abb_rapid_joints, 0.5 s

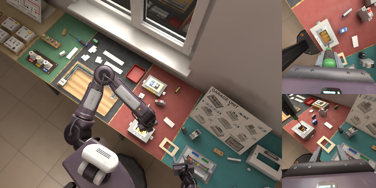R joints 63 86 -90 130 -26 -3 -114, 418 -177 167, 41 58 -70, 82 -58 0, 50. L joints 115 24 -121 118 -61 11 72, 391 75 189, 1 -1 -100, 94 -33 1, 29. Torso joints 807. Base. Camera 146 -132 1508, 26 28 -92, 75 -66 1
T_ROB_R: MoveAbsJ [62.6,86.5,-90.3,129.6,-25.6,-2.9,-113.7], vmax, fine, tool0;
T_ROB_R: g_MoveTo 50.2;
T_ROB_L: MoveAbsJ [115.5,24.2,-120.7,118.3,-61.4,10.9,71.6], vmax, fine, tool0;
T_ROB_L: g_MoveTo 28.7;
Set_torso [807.0];
Set_base [0.0,0.0,0.0];

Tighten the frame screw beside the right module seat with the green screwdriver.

T_ROB_R: MoveAbsJ [62.7,86.5,-90.2,129.6,-25.8,-2.8,-113.6], vmax, fine, tool0;
T_ROB_L: MoveAbsJ [121.7,20.2,-128.0,118.5,-53.1,14.8,7.9], vmax, fine, tool0;
T_ROB_L: g_MoveTo 0.2;
Set_base [0.0,0.1,0.0];
